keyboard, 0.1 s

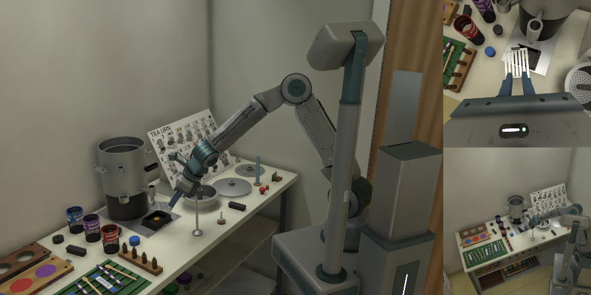R -173 721 1282, -53 84 11, 20 -1 98, 20. Base. Camera 842, 0 38 93, 100 1 0

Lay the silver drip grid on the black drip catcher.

> a2 f2 w2 q4 x4
